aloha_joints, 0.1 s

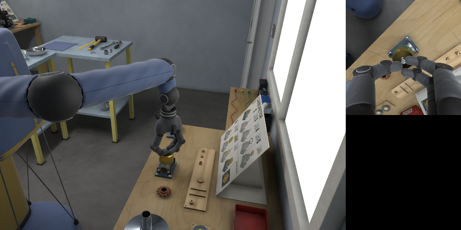R joints 105 22 -105 92 -80 14 119, 811 -40 101, 0 1 -100, 75 66 1, 0, tips 0 -14 159, 15 13 162, -15 5 157. Torso joints 602. Base. Camera 943 -959 810, -11 86 -50, 99 14 2
[1.838, 0.377, -1.826, 1.609, -1.399, 0.236, 2.073, 0.00, 0.000, -0.014, 0.159, 0.015, 0.013, 0.162, -0.015, 0.005, 0.157, 0.602, 0.000, 0.000, 0.000]

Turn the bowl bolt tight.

[1.824, 0.386, -1.805, 1.616, -1.416, 0.220, 2.455, 0.00, 0.000, -0.009, 0.155, 0.015, 0.003, 0.156, -0.015, 0.006, 0.158, 0.603, 0.000, 0.000, 0.000]
